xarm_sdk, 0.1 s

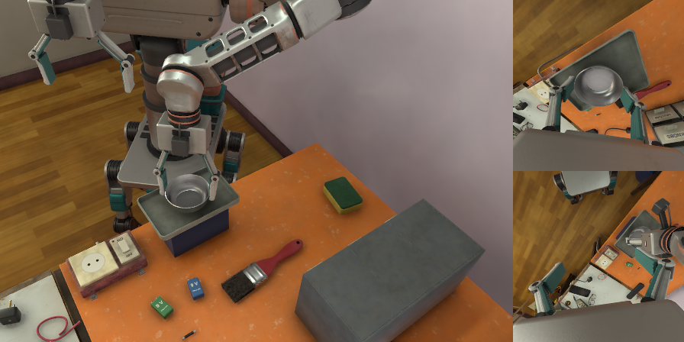R 495 9 373, 0 0 -100, 0 100 0, 144. L 537 192 145, 17 0 -98, 0 100 0, 97. Camera 1149 388 874, -69 -5 -72, -11 99 4
right.set_servo_cartesian([495.0, 9.5, 373.1, 180.0, -0.1, -180.0])
right.set_gripper_position(849)
left.set_servo_cartesian([537.2, 192.1, 144.7, 180.0, 10.0, -179.9])
left.set_gripper_position(570)

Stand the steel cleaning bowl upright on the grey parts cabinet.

right.set_gripper_position(850)
left.set_servo_cartesian([537.3, 193.5, 155.7, 180.1, 10.1, -179.9])
left.set_gripper_position(498)
